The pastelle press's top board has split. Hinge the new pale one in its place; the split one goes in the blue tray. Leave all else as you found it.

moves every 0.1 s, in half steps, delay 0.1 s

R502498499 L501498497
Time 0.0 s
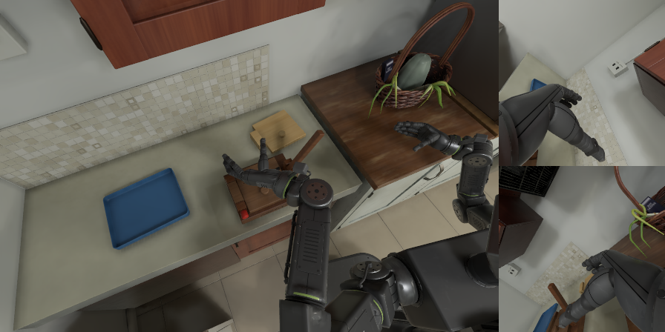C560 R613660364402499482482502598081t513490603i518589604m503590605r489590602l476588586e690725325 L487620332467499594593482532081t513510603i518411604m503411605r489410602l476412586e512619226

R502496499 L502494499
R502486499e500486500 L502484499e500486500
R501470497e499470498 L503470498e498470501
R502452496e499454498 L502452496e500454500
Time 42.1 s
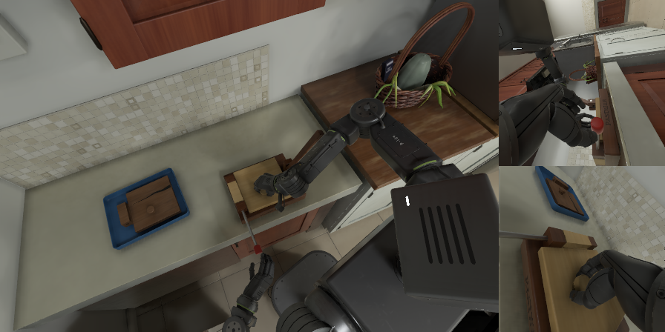C560 R499707341501600506414498550023t513522604i518557605m504558606r489552602l477553592e578643370 L493708280489543589415543469042t513489604i517434605m503433605r490434603l477431592e513678174

Rt500489500i500511500m500510499r500511500l500513500 Lt500492499i500504499m500502500
Rt500483500i500514500m500515499r500515501l499518500 Lt499500500i500501500m500501500
Ri500512500m500512500r500517500l500514500 Lt500491499i500506499m500504499
Rt500492500m500506500r500512500l501508500 Lt500502500i500499500m500501500
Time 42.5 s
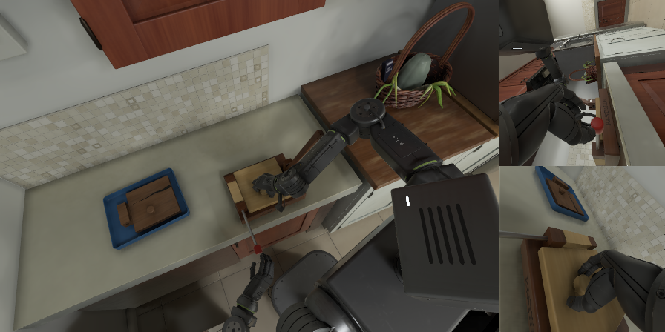C560 R499707341501600506414498550048t513509604i518570606m504570605r489565602l476569592e578643370 L493708280489543589415543469036t513484604i517437605m503435605r490435603l477434592e513678174

hold
Rl501501500 L503500501
R503484498l500501500 L500504512499502503500
R503466498 L498510524
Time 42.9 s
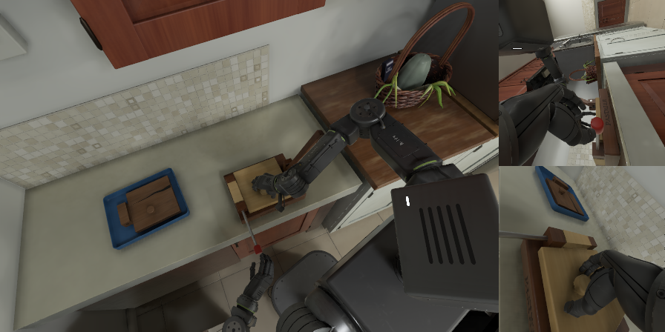C560 R499707341501600506414498550056t513505604i518574605m504574605r489574602l477574592e578643370 L493708280489543589415543469036t513485604i517436605m503436605r490435603l477434592e513678174

R507444496503500505500e505468504 L497516534
R509430492507500512500l500501500e507440508 L497518539500502500500
R521420488510500522500e513426506 L498516536
R533414485513500530500e521416504 L499512531
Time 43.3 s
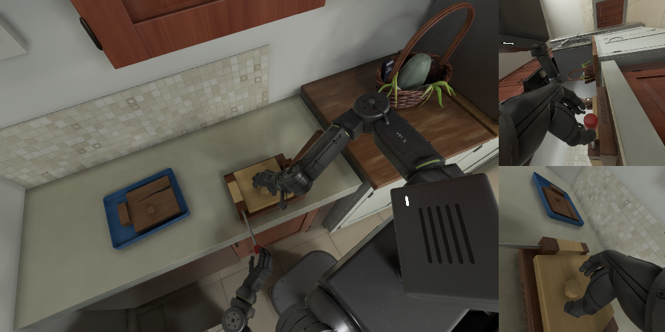C560 R499698341496600509414492550056t513504604i518574605m504574605r489574602l477575592e579638371 L492711286490543590414542470037t513485604i517436605m503436605r490435603l477434592e509682178

R544416484513500534500e529414502 L499508519
R550420482514500536500e528418497
R548432483514500531500e526440496
R540446486511500526500e524466497
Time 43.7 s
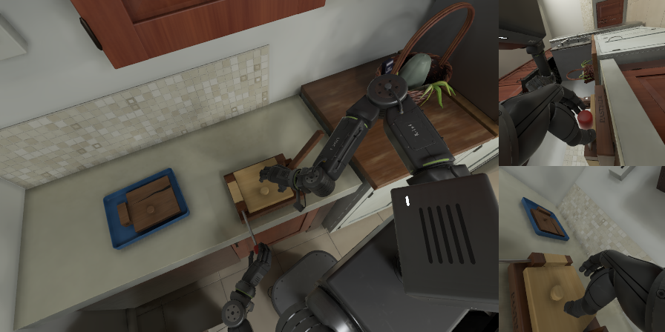C560 R506683338476596517418471549056t513504604i518574605m504574605r489574602l477576592e583623372 L491713289490543590414542470037t513485604i517436605m503436605r490435603l477434592e507685181

R524466490e516488500
R511484496504500507500e507498500
hold
hold
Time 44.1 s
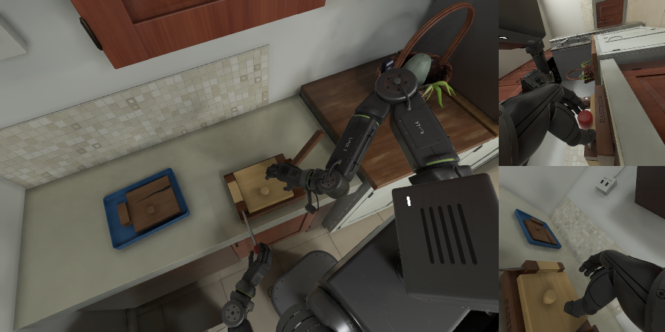C560 R509678337468592521421462547056t513504604i518574605m504574605r489574602l477576592e587619372 L491713290490543590414542470037t513485604i517436605m503436605r490435603l477434592e507685181

hold
Lt500499500i500501500m500502500r500503500l500502500
Lt500493500i500506500m500507500r500508500l500508500
Lt500489500i500511500m500512500r500513500l500512500
Lt500489500i500511500r500506499l500510500
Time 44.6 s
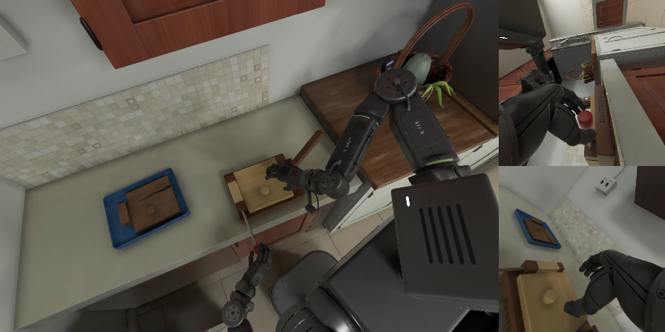C560 R509678337468592521421462547056t513504604i518574605m504574605r489574602l477576592e587619372 L491713289490544590414542470033t513484604i517438605m503439605r490438603l477436592e507685181

Lt500495501i500504501r500506499l500505500
Lt500497499i500501500m500502499r500504500l500504500
Lt502481493i500508497m500506497r500504500
Lt504467485i500516493m501510495
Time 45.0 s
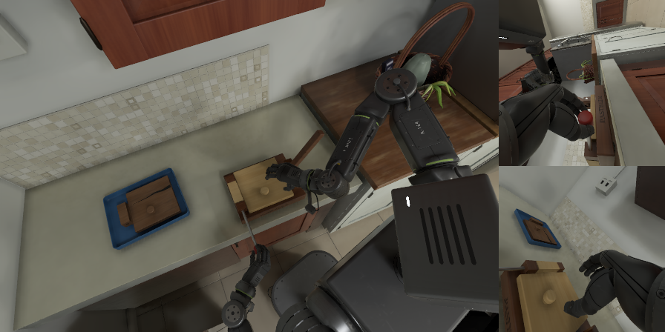C560 R509678337468592521421462547056t513504604i518574605m504574605r489574602l477576592e587619372 L491713289490543590414542470021t512479605i517445606m503445606r489448602l477446592e507685181

Lt505463481i499519492m501512495
Lt504465482i499520492m501513495
Lt504465482i499522491m501515494r500502500l500502500
hold
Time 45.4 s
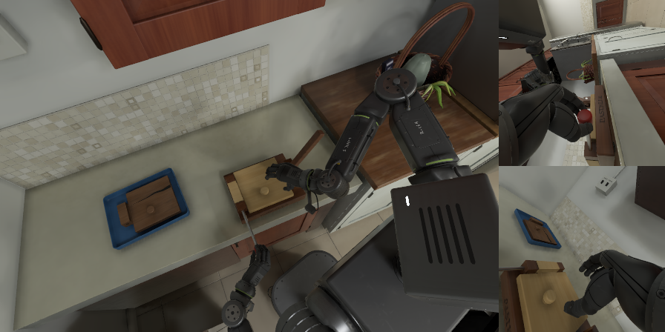C560 R509678337468592521421462547056t513504604i518574605m504574605r489574602l477576592e587619372 L491713289490543590414542470018t513475604i517445605m503444606r489450602l477448592e507686181

hold
hold
Lt505469485i492517493
L504496500498500501500t505470486
